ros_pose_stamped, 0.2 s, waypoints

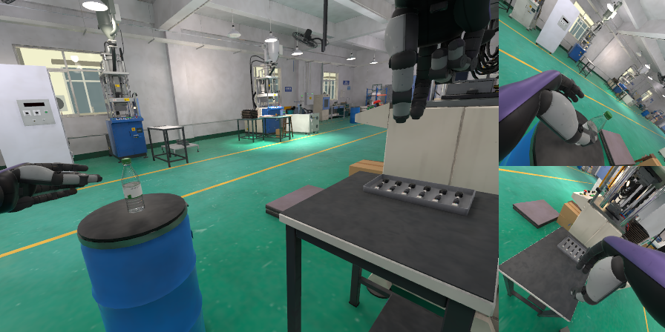R 675 79 1132, 0 0 -100, 78 -63 0, 60, tips 26 39 218, 42 125 220, 11 125 220, -17 71 115, -37 68 104. L 865 990 959, 77 -59 -23, -61 -79 -1, 120, tips 26 -9 218, 37 -155 219, 7 -155 219, -22 -156 212, -48 -159 190. Camera 175 373 1158, 96 8 -27, 6 -100 -6
right_pose: {position: {x: 0.6746, y: 0.0793, z: 1.1316}, orientation: {x: -0.902, y: -0.433, z: 0.000, w: 0.000}}
right_gripper: {position: 0.0600}
right_thumb: {thumb_x: 0.0261, thumb_y: 0.0389, thumb_z: 0.2177}
right_index: {index_x: 0.0418, index_y: 0.1251, index_z: 0.2195}
right_middle: {middle_x: 0.0115, middle_y: 0.1251, middle_z: 0.2197}
right_ring: {ring_x: -0.0170, ring_y: 0.0706, ring_z: 0.1153}
right_little: {little_x: -0.0375, little_y: 0.0684, little_z: 0.1041}
left_pose: {position: {x: 0.8653, y: 0.9896, z: 0.9595}, orientation: {x: 0.741, y: -0.254, z: 0.589, w: 0.196}}
left_gripper: {position: 0.1199}
left_thumb: {thumb_x: 0.0261, thumb_y: -0.0088, thumb_z: 0.2178}
left_index: {index_x: 0.0372, index_y: -0.1549, index_z: 0.2193}
left_middle: {middle_x: 0.0068, middle_y: -0.1549, middle_z: 0.2194}
left_ring: {ring_x: -0.0218, ring_y: -0.1560, ring_z: 0.2124}
left_little: {little_x: -0.0480, little_y: -0.1589, little_z: 0.1902}

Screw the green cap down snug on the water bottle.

right_pose: {position: {x: 0.6756, y: 0.0797, z: 1.1318}, orientation: {x: -0.902, y: -0.432, z: 0.000, w: 0.000}}
right_gripper: {position: 0.0597}
right_index: {index_x: 0.0418, index_y: 0.1251, index_z: 0.2200}
right_ring: {ring_x: -0.0171, ring_y: 0.0709, ring_z: 0.1154}
right_little: {little_x: -0.0371, little_y: 0.0684, little_z: 0.1041}
left_pose: {position: {x: 0.8637, y: 0.9916, z: 0.9629}, orientation: {x: 0.739, y: -0.256, z: 0.591, w: 0.198}}
left_gripper: {position: 0.1201}
left_thumb: {thumb_x: 0.0262, thumb_y: -0.0082, thumb_z: 0.2178}
left_index: {index_x: 0.0372, index_y: -0.1551, index_z: 0.2193}
left_middle: {middle_x: 0.0068, middle_y: -0.1557, middle_z: 0.2194}
left_ring: {ring_x: -0.0217, ring_y: -0.1562, ring_z: 0.2124}
left_little: {little_x: -0.0481, little_y: -0.1591, little_z: 0.1901}
